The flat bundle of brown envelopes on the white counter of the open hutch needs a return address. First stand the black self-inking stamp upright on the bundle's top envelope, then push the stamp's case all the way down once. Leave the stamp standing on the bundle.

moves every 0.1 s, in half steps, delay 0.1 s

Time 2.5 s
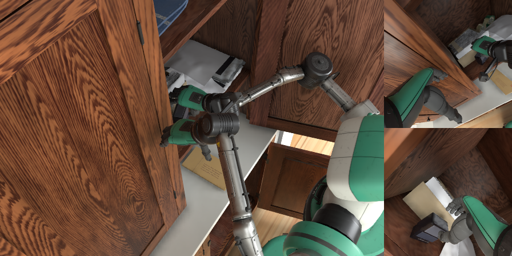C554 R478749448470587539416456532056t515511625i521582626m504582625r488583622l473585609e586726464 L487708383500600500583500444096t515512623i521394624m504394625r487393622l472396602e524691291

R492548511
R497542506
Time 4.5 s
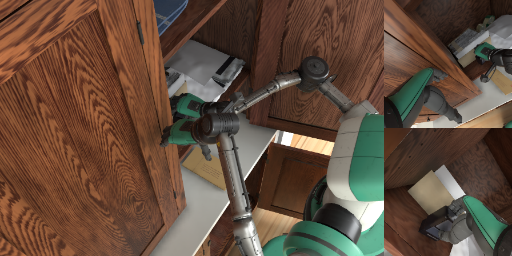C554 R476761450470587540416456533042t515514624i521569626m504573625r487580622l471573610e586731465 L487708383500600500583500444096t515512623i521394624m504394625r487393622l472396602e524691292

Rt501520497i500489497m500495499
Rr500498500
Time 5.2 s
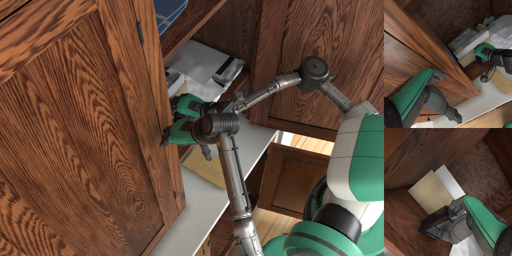C554 R477760450471587540416457533041t515515624i522568625m504572625r487577621l472574610e586731465 L487708383500600500583500444096t515512623i521394624m504394625r487393622l472396602e524691291

R568468458500520500500e508470497
R585484449500524498500e506476497
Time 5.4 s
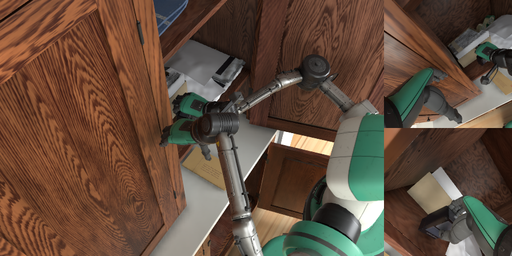C554 R481757447472587541418457537040t515515624i522568625m504572625r487577621l473574610e587729465 L486708383500600500583500444096t515512623i521394624m504394625r487393622l472396602e524691292

R590504447498524498500e503484496
R585532455499522496500e498496498
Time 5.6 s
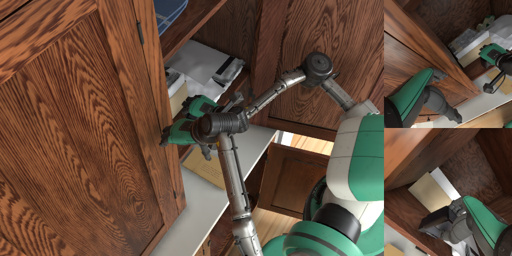C554 R490755442476587543421457544040t515515624i522568625m504572625r487577621l473574610e587726465 L487708383500600500583500444096t515512623i521394624m504394625r487393622l472396602e524691292

R575556463499520496500
R562578474499516496500
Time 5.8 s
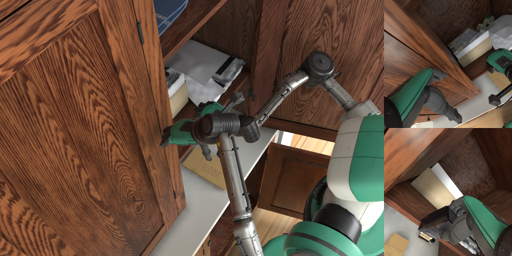C554 R499758437480587544425457550040t515515624i522568625m504572625r487577621l473574610e588725465 L487708382500600500583500444096t515512623i521394624m504394625r487393622l472396602e524691292

R548594484499512496500
R533602494501512496500e486538500
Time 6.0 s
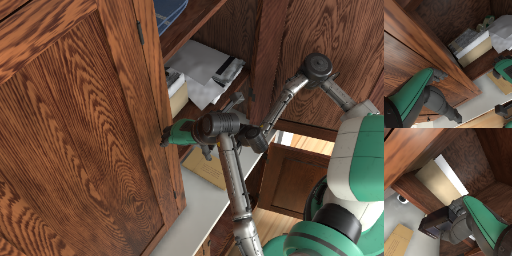C554 R507766434483588545427458555040t515515624i522568625m504572625r487577621l473574610e587728465 L487708383500600500583500444096t515512623i521394624m504394625r487393622l472396602e524691292

R520606503500510498500e484540496
R507606509500510498500e484546496
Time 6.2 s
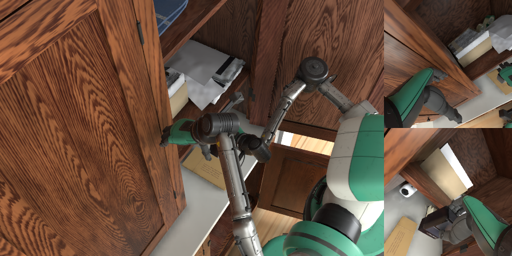C554 R510777434486588545429459558040t515515624i522568625m504572625r487577621l473574610e585733465 L487708383500600500583500444096t515512623i521394624m504394625r487393622l472396602e524691292

R498606516498510498500e483552494
R487604524498510498500e485552492
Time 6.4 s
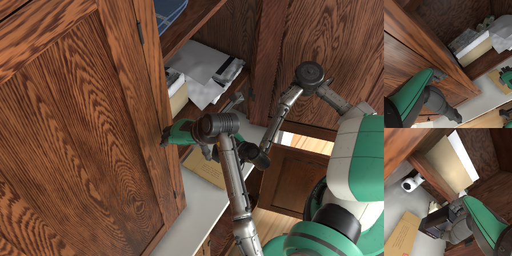C554 R511789435488588546431459560040t515515624i522568625m504572625r487577621l473574610e583738465 L487708383500600500583500444096t515512623i521394624m504394625r487393622l472396602e525692292

R476598531500510498500e483548488
R467598536500514498500e482552484
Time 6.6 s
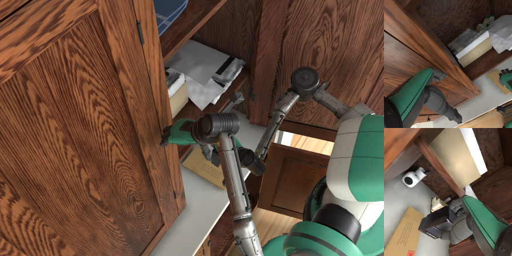C554 R510800437490588546433460563040t515515624i522568625m504572625r487577621l473574610e582743464 L487707383500600501583500444096t515512623i521394624m504394625r487393622l472396602e525691292

R458588541500516500500e477550475
R450576546500516500500e476542471
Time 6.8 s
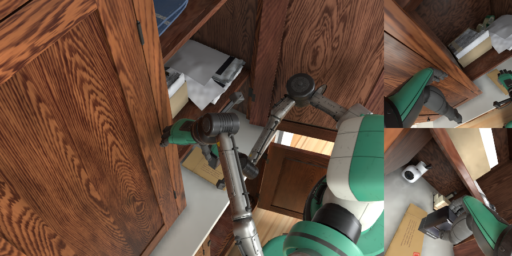C554 R507811441494588546436461566040t515515624i522568625m504572625r487577621l473574610e579749462 L487708383500600500583500444096t515512623i521394624m504394625r487393622l472396602e524691292

R441562549500516500500e474538466
R446544545500514500500e476530467
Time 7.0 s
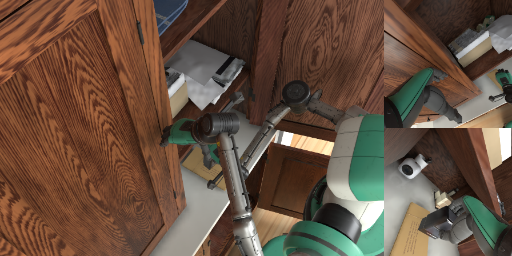C554 R501819446497588547441461570040t515515624i522568625m504572625r487577621l473574610e577754458 L487708383500600500583500444096t515512623i521394624m504394625r487393622l472396602e524691291

R457526533
R473510519500502502500
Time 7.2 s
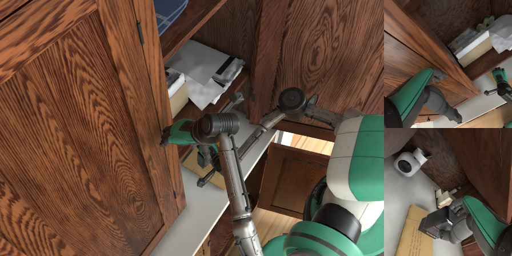C554 R495825451500588547444461574040t515515624i522568625m504572625r487577621l473574610e574758454 L486708383500600500583500444096t515512623i521394624m504394625r487393622l472396602e524691291

hold
R498496502
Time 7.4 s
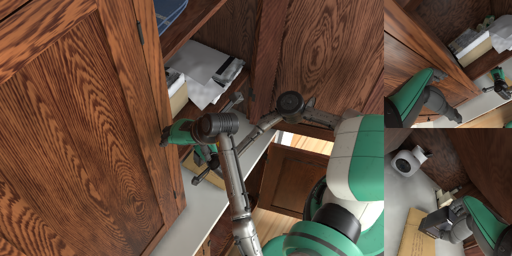C554 R492827453500588547445461574040t515515624i522568625m504572625r487577621l473574610e573759453 L486708383500600500583500444096t515512623i521394624m504394625r487393622l472396602e524691291

hold
hold
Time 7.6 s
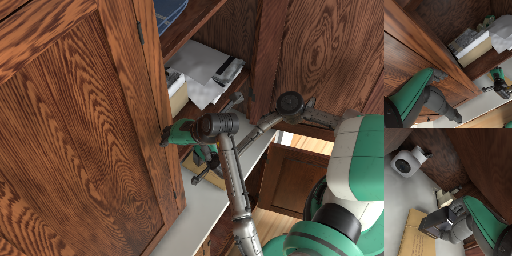C554 R492826453500589547445461574040t515515624i522568625m504572625r487577621l473574610e573759453 L487708383500600500583500444096t515512623i521394624m504394625r487393622l472396602e524691291

hold
R506512497501500496500
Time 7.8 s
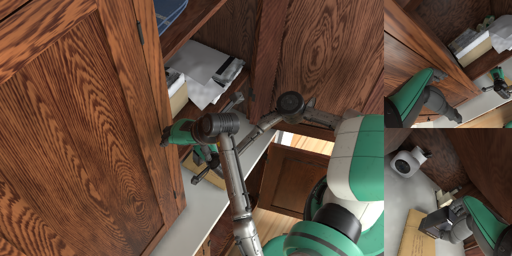C554 R492826453500589547445461574040t515515624i522568625m504572625r487577621l473574610e573759453 L487708383500600500583500444096t515512623i521394624m504394625r487393622l472396602e524691291

R511526495499502494500
R511530495499502494500
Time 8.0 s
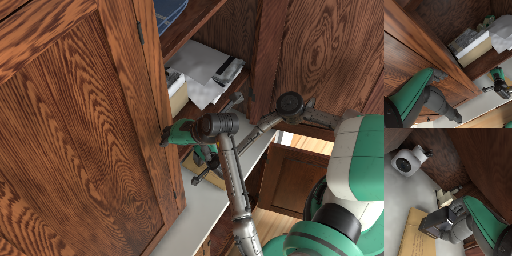C554 R493828453501588547445462574040t515515624i522568625m504572625r487577621l473574610e573759453 L487708383500600500583500444096t515512623i521394624m504394625r487393622l472396602e524691291

R506524497
R504520499
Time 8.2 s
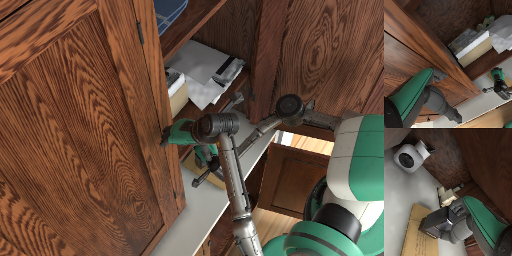C554 R494831453504589546445463575040t515515624i522568625m504572625r487577621l473574610e572761452 L487708383500600500583500444096t515512623i521394624m504394625r487393622l472396602e524691291

R502518500
hold
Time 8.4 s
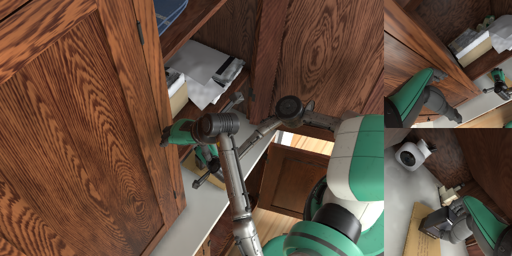C554 R494833453503588546445463575040t515515624i522569625m504572625r487577621l473574610e572763451 L487708383500600500583500444096t515512623i521394624m504394625r487393622l472396602e524691291

R502508500500500498500t501513499i499492499
Rt501504500i500497500m500498500
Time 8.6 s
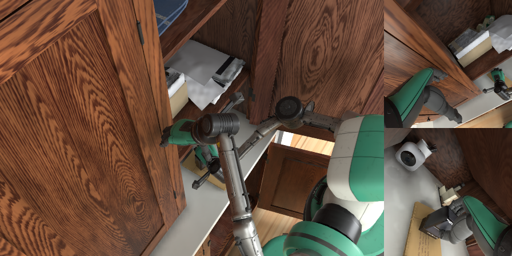C554 R494834453503588547445463575040t515515624i522569625m504572625r487577621l473574610e572763451 L487708382500600500583500444096t515512623i521394624m504394625r487393622l472396602e524691291

Rt500499500i500500499m500501500r500501500l500501500
Rt500499500i500501500m500501500
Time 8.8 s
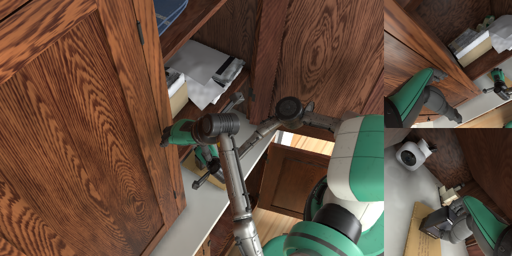C554 R494834453504588547444463574042t515515624i522570626m504573625r487577621l473574610e572763450 L487708382500600500583500444096t515512623i521394624m504394625r487393622l472396602e524691291

R502506500t500498500i500501500m500502500r500502500l500502500
Rt500497500i500501500m500502500r500502500l500502500
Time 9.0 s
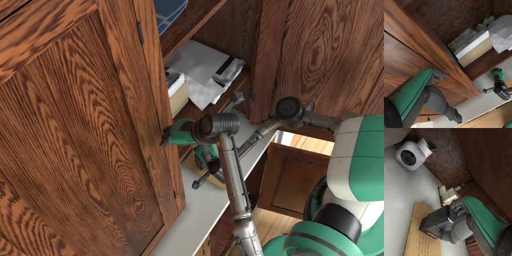C554 R494834453504588547444463574044t515514624i522571626m504575625r487579621l472576609e572763450 L487708383500600500583500444096t515512623i521394624m504394625r487393622l472396602e524691291

Rt500495500i500506500m500506500r500505500l501505500
Rt500495500i500514499m500509499r500508500l500508500
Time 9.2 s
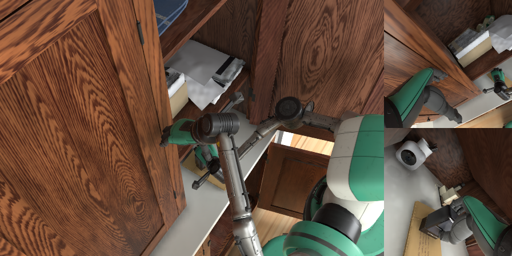C554 R494834453504588547444463574048t515512624i522572626m504576626r487580621l472578609e572763450 L487708383500600500583500444096t515512623i521394624m504394625r487393622l472396602e524691291

Rt500498500i500511500m500506500r500508500l501508500
Rt500501500i499505500l501506499
